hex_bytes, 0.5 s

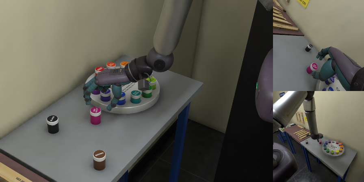R -79 672 917, -30 95 3, -95 -30 8, 50, tips 15 14 124, 24 79 125, 6 80 125, -10 40 66, -22 39 60. Camera 1612, 3 56 83, 100 -5 0

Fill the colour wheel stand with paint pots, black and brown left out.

7C87C89C77E67F481AAC37FF89180080076C80080177A801800800800800800800
